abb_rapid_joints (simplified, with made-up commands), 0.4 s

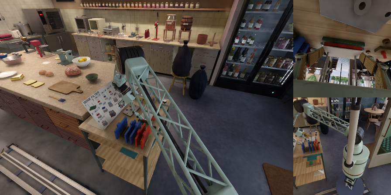R joints -9 68 69 152 -81 -28, 840 -32 900, -45 -55 -71, 78 -63 0, 150. Torso joints 222. Base. Head -16 37. Camera 64 185 1666, 77 -23 -60, -28 -96 0
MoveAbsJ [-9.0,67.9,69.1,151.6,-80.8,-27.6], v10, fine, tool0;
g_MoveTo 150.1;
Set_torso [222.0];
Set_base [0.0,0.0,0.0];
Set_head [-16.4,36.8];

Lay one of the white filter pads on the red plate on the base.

MoveAbsJ [-9.0,67.8,69.1,151.7,-80.7,-27.7], v10, fine, tool0;
g_MoveTo 166.3;
Set_head [-16.3,36.9];
